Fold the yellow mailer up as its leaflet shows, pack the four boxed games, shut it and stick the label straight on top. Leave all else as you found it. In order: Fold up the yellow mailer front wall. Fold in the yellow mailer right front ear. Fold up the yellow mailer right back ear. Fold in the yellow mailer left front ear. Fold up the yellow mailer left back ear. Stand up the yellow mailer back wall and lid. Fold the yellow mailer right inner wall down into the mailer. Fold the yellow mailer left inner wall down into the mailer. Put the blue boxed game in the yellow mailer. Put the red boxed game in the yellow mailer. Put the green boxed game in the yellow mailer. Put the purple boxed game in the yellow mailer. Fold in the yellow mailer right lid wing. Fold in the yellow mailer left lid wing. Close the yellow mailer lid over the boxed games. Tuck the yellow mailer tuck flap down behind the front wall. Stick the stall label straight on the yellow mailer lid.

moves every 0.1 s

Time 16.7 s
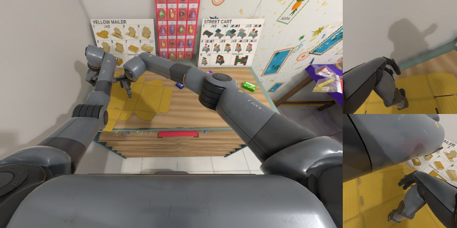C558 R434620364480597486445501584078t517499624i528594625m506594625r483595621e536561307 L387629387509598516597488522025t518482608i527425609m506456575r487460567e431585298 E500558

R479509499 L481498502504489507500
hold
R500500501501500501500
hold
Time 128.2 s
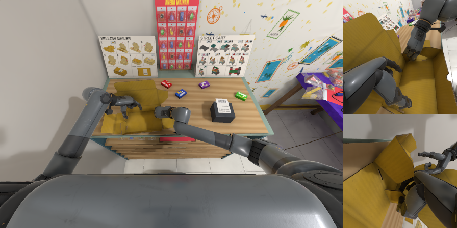C558 R484653351488569571401494490000t514537607i524551608m506545563r486543556e585604272 L445639339509599490428500430053t517501624i528407625m506456575r487460567e404606244 E500558

hold
R499501501
hold
hold
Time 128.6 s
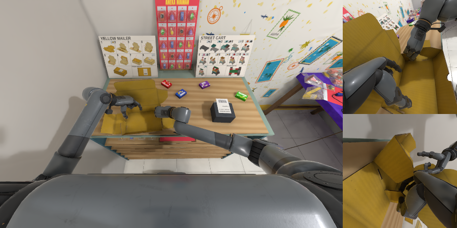C558 R484652351488569571401493490000t514537607i524551608m506545563r486543556e586604272 L445639339510599490428500430053t517501624i528407625m506456575r487460567e404606243 E500558

R501505498500500498500 L500483500
R502508496500499497500 L500467500500499499500t500498500i500502500
L502471497498496493500t500496500i500503500r500500499
R501507497 L504483493494493486500t500486501i499513501m500500498r500500497
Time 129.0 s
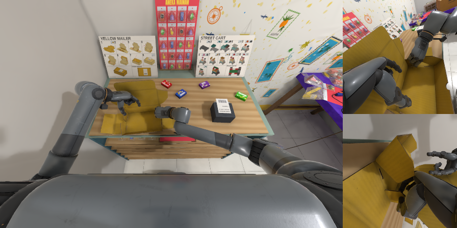C558 R484653351488569572401495489000t514537607i524551608m506545563r486543556e586604272 L445629338514598489430502428050t517499624i528409625m506456575r487460567e403605244 E500558

L505488489491489479500t501475499i498524499m500500497
L504487487489486475500t501477499i498522498m500500497r500500497
L502487486488485473500t500510499i501490499m500500502r500500502
L500491486488483472500
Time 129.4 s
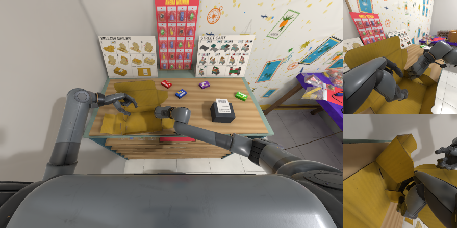C558 R484653350488569572401495489000t514537607i524551608m506545563r486543556e586604272 L449622332555581481452513413030t517485624i526421625m506456574r487460565e408609236 E500558

L496498487488482471500
L491505487488481470500
L486515487489480471500e533511468
L483522487490480472500
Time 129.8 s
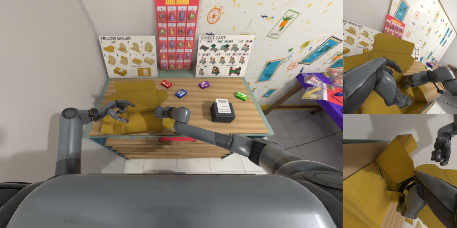C558 R484653350488569572401495489000t514537607i524551608m506545563r486543556e586603272 L445624326588547493486511402048t517498623i527411625m506456575r487460567e420614223 E500558

L480527487491481474500
L478530487492482476500e516498475
L479528488493484480500e505495479
L481524490495487485500e500494483
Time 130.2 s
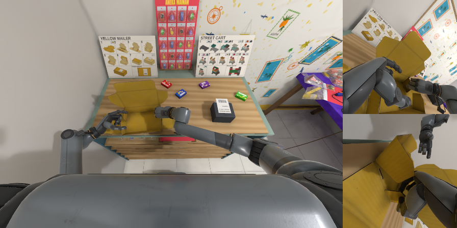C558 R484653350488569572401495489000t514537607i524551608m506545563r486543556e586604272 L436635321598515514514500401048t517498623i527411625m506456575r487460567e428614212 E500558

L489515494497493491500e498496491
hold
L500501501
Rt507520489i499484487 L500500501
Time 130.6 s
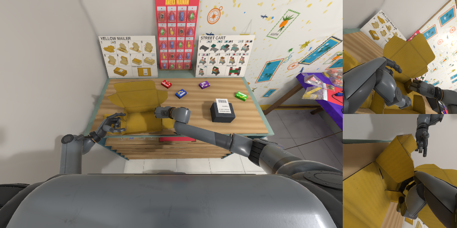C558 R484653350488569572401495489000t514537607i524551608m506545563r486543556e586604272 L434638320598510517518498402048t517498623i527411625m506456575r487460567e428613210 E500558

hold
hold
L500499500
L500498499
hold
